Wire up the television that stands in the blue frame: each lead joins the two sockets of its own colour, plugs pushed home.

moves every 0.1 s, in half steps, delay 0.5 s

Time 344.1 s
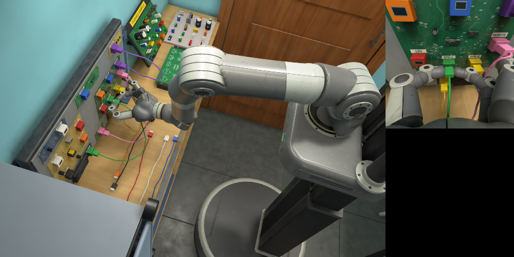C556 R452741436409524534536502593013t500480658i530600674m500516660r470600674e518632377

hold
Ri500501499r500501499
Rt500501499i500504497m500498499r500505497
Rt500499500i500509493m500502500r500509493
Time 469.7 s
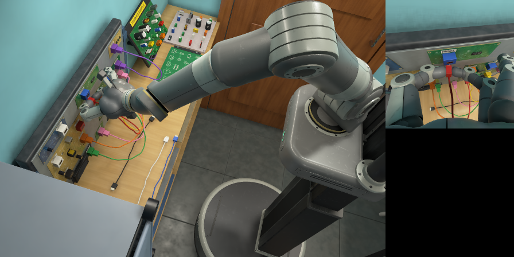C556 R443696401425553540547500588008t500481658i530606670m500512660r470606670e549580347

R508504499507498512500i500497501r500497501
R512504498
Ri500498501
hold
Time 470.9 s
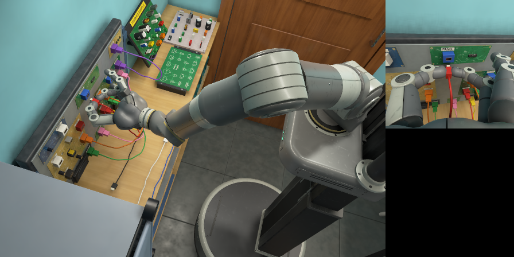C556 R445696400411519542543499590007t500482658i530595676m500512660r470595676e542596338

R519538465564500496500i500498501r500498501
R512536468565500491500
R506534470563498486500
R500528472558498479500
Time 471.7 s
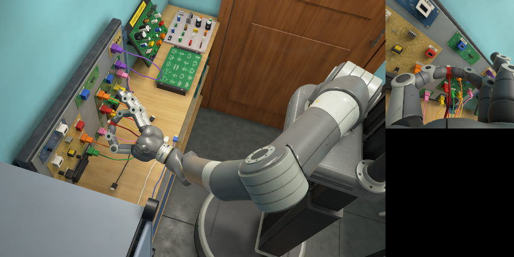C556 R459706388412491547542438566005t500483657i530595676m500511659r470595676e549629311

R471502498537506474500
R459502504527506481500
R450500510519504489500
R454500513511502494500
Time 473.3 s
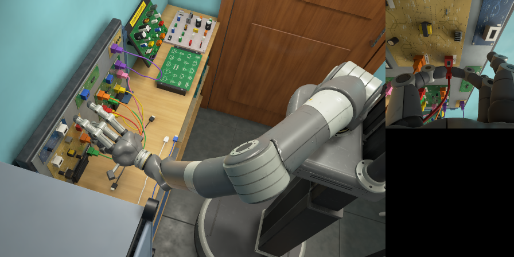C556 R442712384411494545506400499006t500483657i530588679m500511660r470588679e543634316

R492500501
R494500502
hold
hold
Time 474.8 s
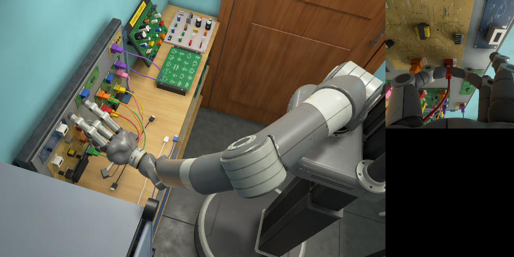C556 R439712384412495546505400499006t500483657i530594677m500511659r470594677e542633319

R474498511m500468478
R476498511t500519489
R472498510
R468498512
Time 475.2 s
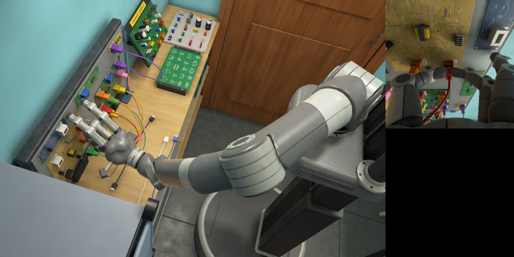C556 R438712385412495547505400499006t500483656i530594676m500512659r470594676e541633319

R464498513
R461498514
hold
R464496513
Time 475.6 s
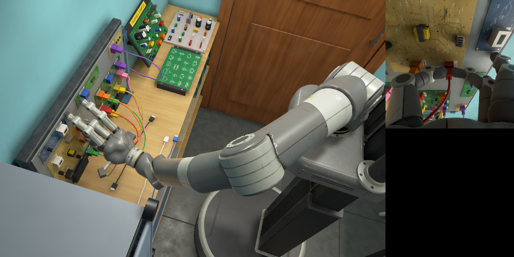C556 R437712385412495547504400499006t500483656i530594676m500512658r470594676e540633320

R482496509
R499496503
R501498504
R499498503
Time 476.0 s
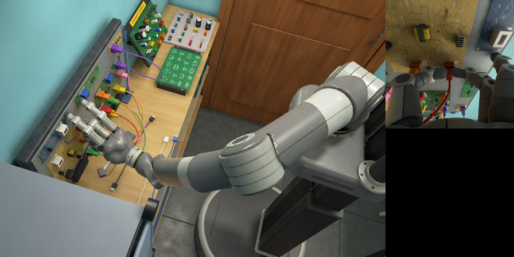C556 R436712385411496546504400499006t500484655i530595676m500513658r470594676e540634320

hold
hold
R500500500500500500500
hold
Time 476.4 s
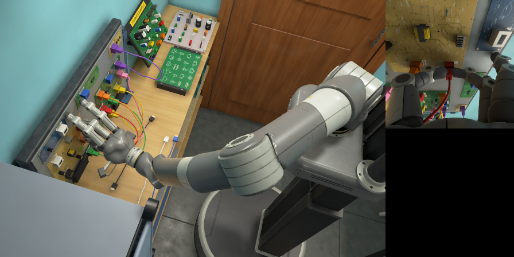C556 R437712385411496546504400499005t500483656i530595676m500512659r470594676e541633320

hold
hold
Rt500512493m500479487
Rt500502499m500495498
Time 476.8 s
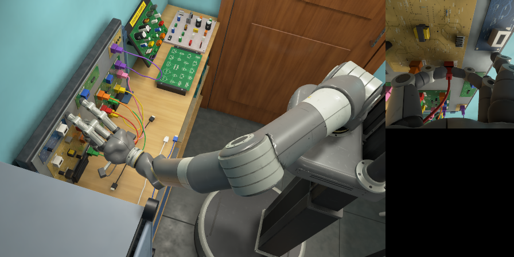C556 R437712385412495546505400499005t500483656i530595676m500512659r470594676e541633319

R500500500t500499500m500501500
Rt500497500m500502500
Rt500497500m500503500
Rt500494500i500505498m500507500r500506497
Rt500489501i500517491m500512500r500516492
Rt500488501i500520489m500509500r500517491
Rt500495501i500519488r500516490
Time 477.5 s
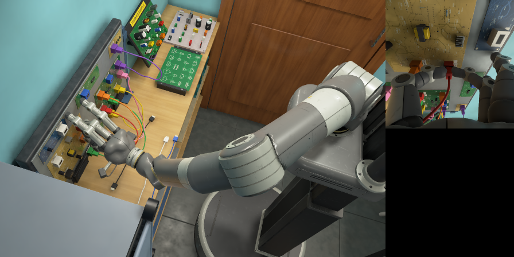C556 R437712385412495546505400499007t500482657i530595676m500513660r470594676e541633319

Rt500499501i500514489r500515489
R501502497t500501501i500509492r500513490
R506500487t500501501i500506495
R514494474i500504497
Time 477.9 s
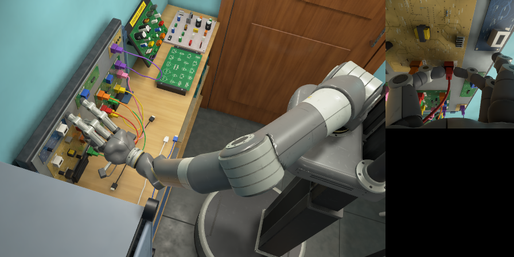C556 R437712385411495546504400499019t500477657i530600674m500520660r470600674e541633319

R521484465r500502498
R525474459r500501499
R525464459498502501500
R529458462496502501500
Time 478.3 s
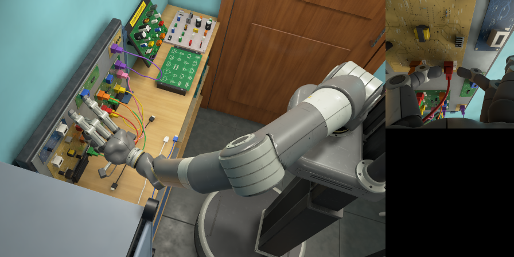C556 R437712385411496546504400499029t500472657i530619661m500525660r470618662e541633319

R531454469491500503500
R533454473485500505500
R534456477481500505500
R533460479479500506500
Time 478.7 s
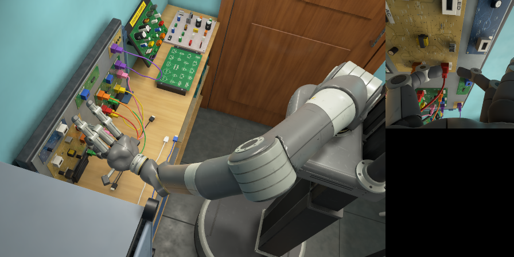C556 R440710378411496546504400499029t500473658i530625657m500525660r470624658e546628315

R528466483481500507500
R519476489485502505500
R507488495
hold
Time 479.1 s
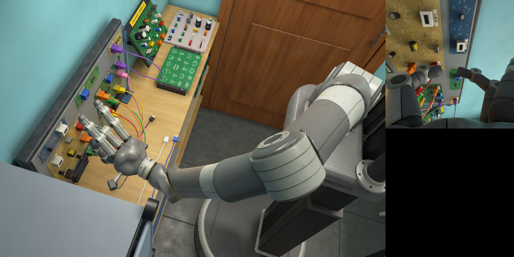C556 R448699370412497547507400506029t500473658i530625657m500525660r470624657e553616312

hold
R501500502
R504504499495502498500t500501499m500498499
R511512494485506488500t500505498i500498502m500492497r500496503
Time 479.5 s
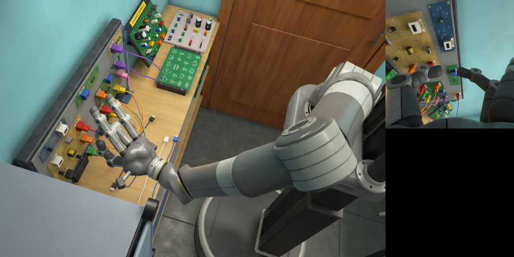C556 R454692366412501547510403521029t500473658i530625657m500525660r470624657e559605312

R519524489473510480500t500502499i500499500m500497499r500499500
R531542480463510473500t500506497i500497502m500491496r500496504
R540556470458506466500t500499501i500502498m500503502r500503498
R546568464456500461500t500499501
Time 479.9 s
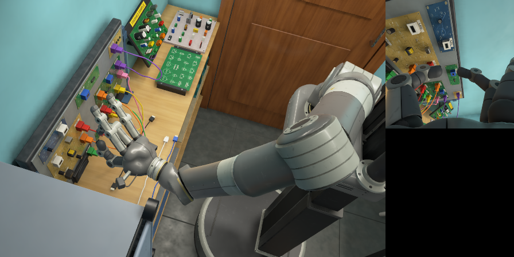C556 R454691366412501547511403521029t500473658i530625657m500525660r470624657e559605312

R549576459455494459500i500505496
R549578459459488458500i500505496
R546580458461486459500
R544584456464482460500i500502498
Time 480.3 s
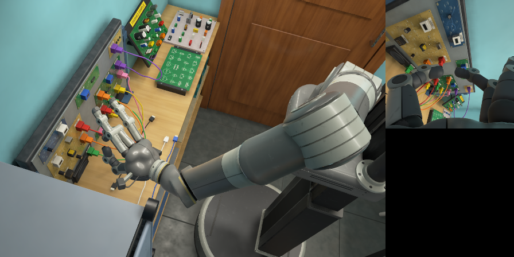C556 R459698363416522550500408539020t500476657i530620661m500519658r470622659e560595318

R542584457468480459500
R539580460472478459500i500502498
R533578462477474460500
R527580463482472462500
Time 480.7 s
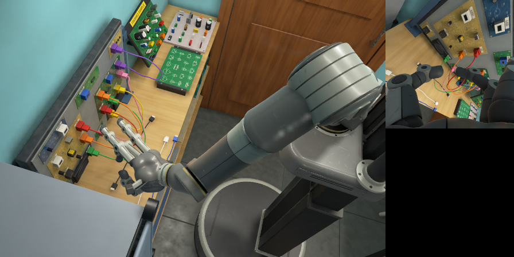C556 R470715354427559534473429565024t500475658i530623659m500523660r470624657e559583330

R523578464485470465500
R517576466490468467500
R511574471493464470500
R503572473497464475500
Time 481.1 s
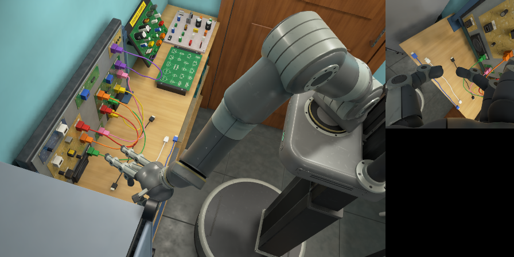C556 R480734343446584509446458573025t500475658i530623659m500523660r470624657e549583344

R492568479499464481500
R484564487500466487500
R480556492500472494500
R482546498501480497500
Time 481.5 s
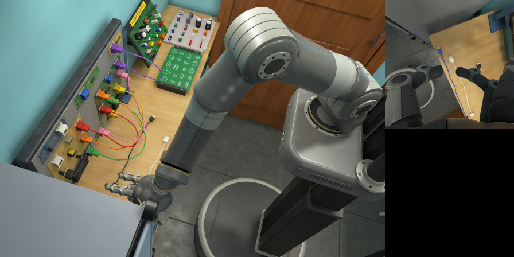C556 R485749335468594492425480563025t500475658i530623659m500523660r470624657e536593355

R487532500500490500500
R494514502
hold
hold
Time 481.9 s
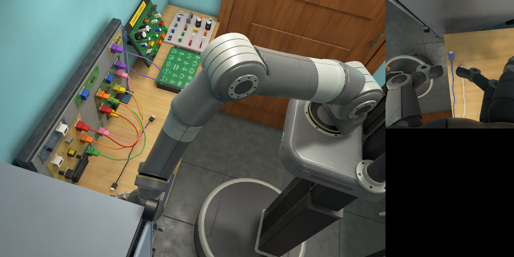C556 R485767329489598485407496537025t500475658i530623659m500523660r470624657e528608356

hold
R502514499
R503528501
R501536502
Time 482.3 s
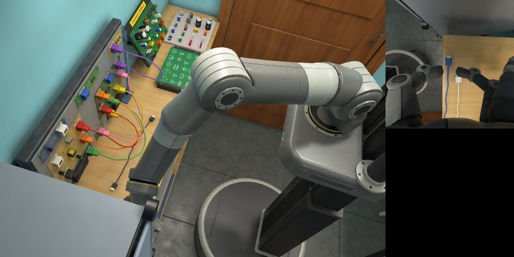C556 R482774329492598484404497528025t500475658i530623659m500523660r470624657e525616357

R500536500
R502532499
R501528502
R501522502
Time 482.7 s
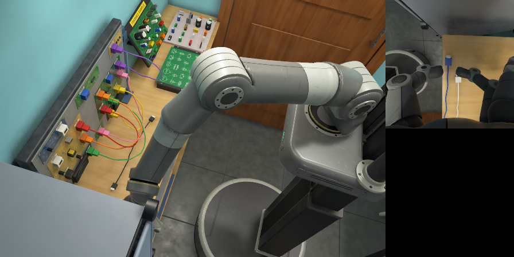C556 R482775329492598484404497528025t500475658i530623659m500523660r470624657e525617357

R500516500
R499506498
R500506500
hold
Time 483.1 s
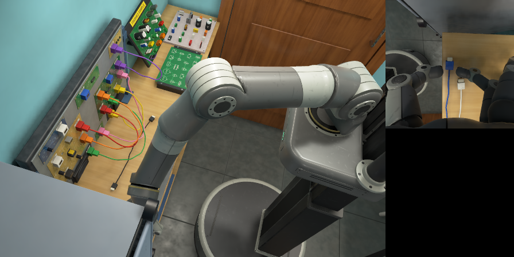C556 R482783329492598484404497528025t500475658i530623659m500523660r470624657e523624357

Rt500499502
Rt500503502i500502498m500497501
Rt500504501m500496500
Rm500495500
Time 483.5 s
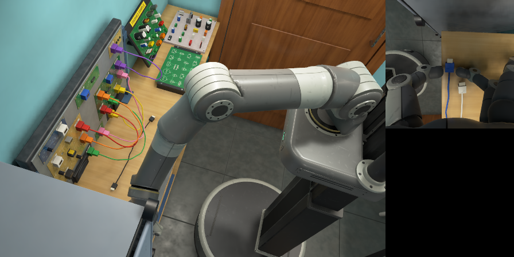C556 R482786329492598484404497528024t500475657i530623659m500522660r470624657e522627357

Rt500503501m500495500
Rm500496501
Rt500498501m500500501
Rt500499500i500502498m500498499r500499501
Rt500501499i500498502m500495497r500495504
Rt500503499i500494505m500494497r500491508
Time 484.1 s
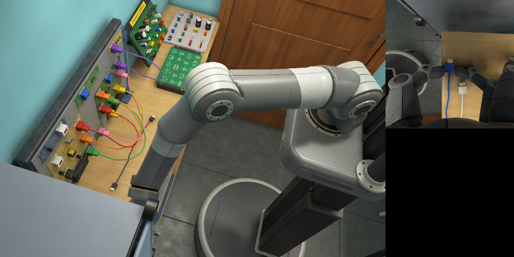C556 R482786329492598484404497528018t500478657i530622660m500519660r470624657e522627357

R500498500i500491507
R502490499t500504500i500491507m500494498r500492506
R502478499t500505499i500493505r500492506
R500468500t500504499i500495504m500495498r500492506
R501466502t500502499i500498501m500497499r500492505
